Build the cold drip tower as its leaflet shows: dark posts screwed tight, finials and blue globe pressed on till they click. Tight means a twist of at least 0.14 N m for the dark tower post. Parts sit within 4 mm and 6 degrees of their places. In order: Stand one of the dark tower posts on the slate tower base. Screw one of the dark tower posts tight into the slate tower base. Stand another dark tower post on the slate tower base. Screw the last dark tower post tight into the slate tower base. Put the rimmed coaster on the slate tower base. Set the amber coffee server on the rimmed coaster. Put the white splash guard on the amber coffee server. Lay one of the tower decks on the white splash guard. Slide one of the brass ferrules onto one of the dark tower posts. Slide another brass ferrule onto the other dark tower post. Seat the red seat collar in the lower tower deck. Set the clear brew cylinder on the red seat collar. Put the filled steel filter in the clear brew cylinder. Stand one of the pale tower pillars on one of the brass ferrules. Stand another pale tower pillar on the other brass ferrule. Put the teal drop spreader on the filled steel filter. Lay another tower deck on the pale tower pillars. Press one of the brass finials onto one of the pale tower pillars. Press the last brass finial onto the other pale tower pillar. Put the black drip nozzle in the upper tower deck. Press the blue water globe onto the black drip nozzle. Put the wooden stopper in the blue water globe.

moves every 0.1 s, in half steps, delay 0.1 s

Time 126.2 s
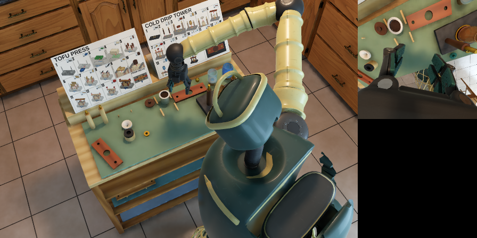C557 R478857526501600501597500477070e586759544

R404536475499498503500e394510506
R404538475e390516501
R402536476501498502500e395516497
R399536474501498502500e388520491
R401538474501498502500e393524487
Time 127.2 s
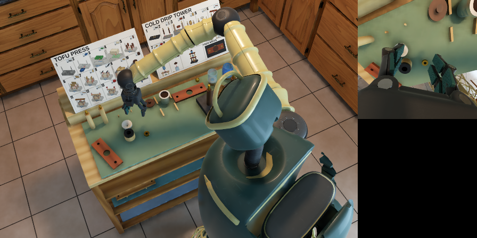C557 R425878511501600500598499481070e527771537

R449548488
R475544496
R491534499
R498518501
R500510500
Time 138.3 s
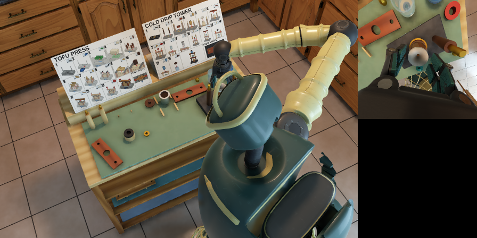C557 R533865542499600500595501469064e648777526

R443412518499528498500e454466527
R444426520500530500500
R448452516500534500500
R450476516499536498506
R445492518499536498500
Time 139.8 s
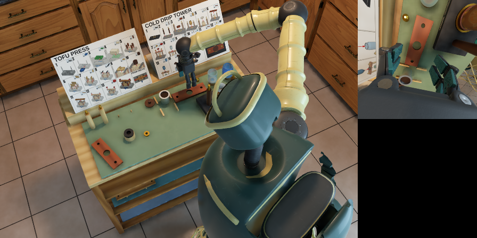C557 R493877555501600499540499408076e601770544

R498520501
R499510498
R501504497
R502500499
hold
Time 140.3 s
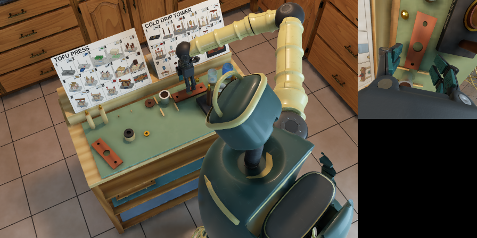C557 R493882555500600500540500408076e600771544

hold
hold
R502514499
R503530501
R501548502
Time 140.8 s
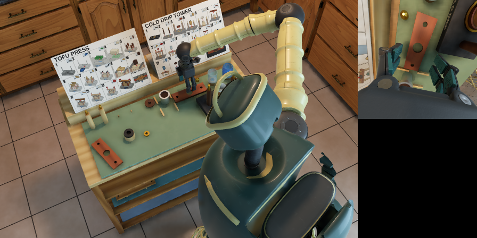C557 R493885556500600500540500408076e599772545

R499558498
R499556498
R499548498
R499532498
R501520497
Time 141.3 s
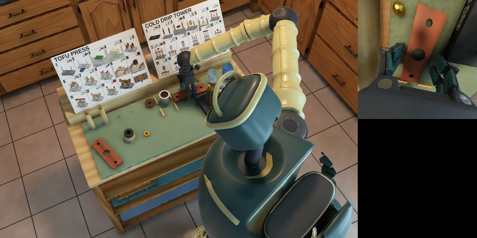C557 R493899556500600500540499408076e594777546

R500510500
hold
R497500499
R499500498500500500471
hold
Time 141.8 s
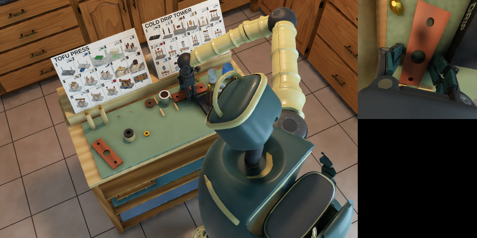C557 R493900556500600500540500408071e594778546

hold
hold
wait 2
R500484500
R500466500
R503436497
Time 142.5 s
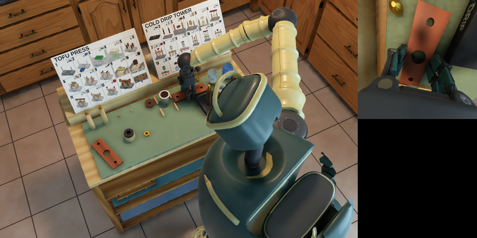C557 R494898556500600500540500408057e595776546

R507414491e537472491
R513404489e545470488
R517404488e542470487
R522406486499498498500e548472485
R529408481
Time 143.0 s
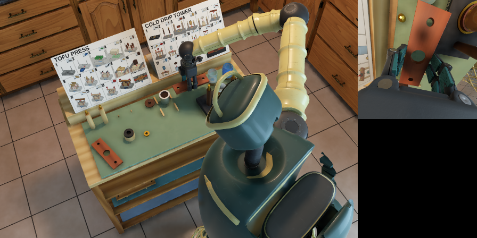C557 R497875554500600500540500408057e608768542

R534412477499498498500
R538418476
R538432476499498498500
R536448476
R536468476499498498500
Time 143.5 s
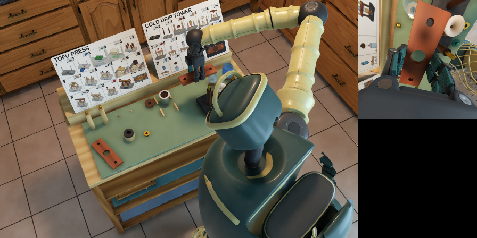C557 R507853548500600500542500409057e624764537

R540482475
R549488470498496501500
R559488462
R562488461500498500500
R562492461499496498500
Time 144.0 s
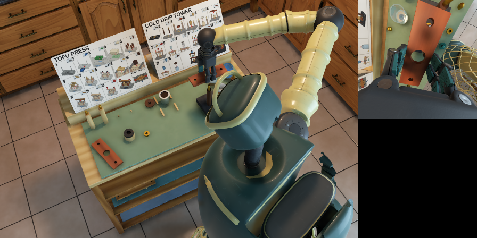C557 R521849540499600500544500410057e641770529

R559500462
R556506465499498498500
R547510470
R536510476499498498500
R526508482
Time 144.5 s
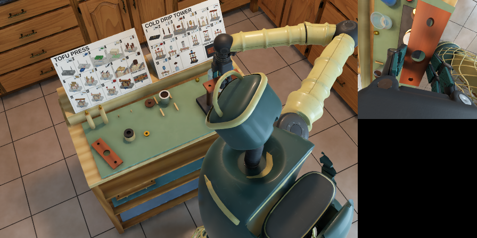C557 R536850531500600500546500411057e656780520

R517504488
R510506492500500500500
R505508496
hold
hold
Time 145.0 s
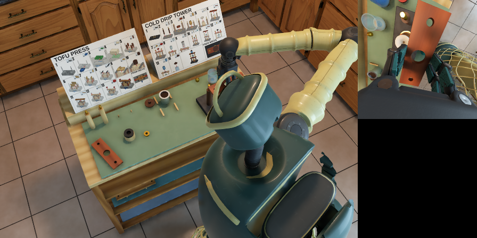C557 R539852528500600500547500412057e659782518

hold
hold
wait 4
R493500509
R485500522
R477500538500498500500
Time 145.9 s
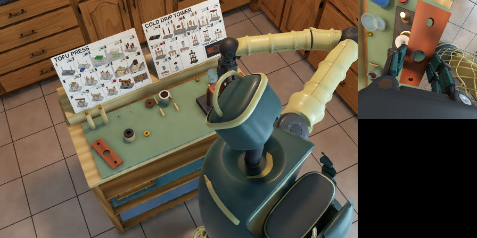C557 R539852529500600500547500412057e658782519

R474500546503498501500
R478502540
R484504527
R492506513
R495508504
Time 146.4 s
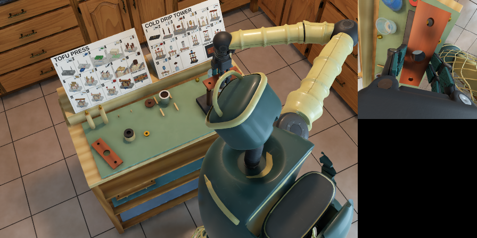C557 R533853540500600500547500412057e651777524

R497510499
R499510498
R499510498
R499510498
R499510498
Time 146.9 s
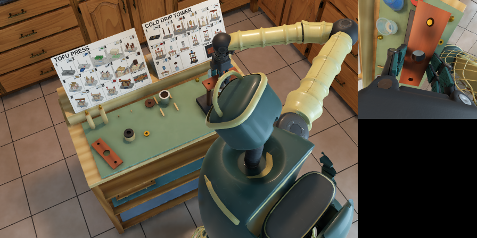C557 R533855540499600501547501412057e650777524

hold
hold
hold
R499508496
R499518496e503510501
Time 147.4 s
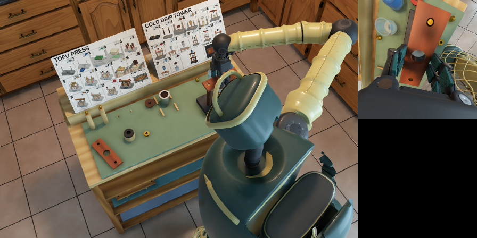C557 R533857540500600501547501412057e650777524

R499524498
R497528499
R497520499
R499512498501500502500
R499506498
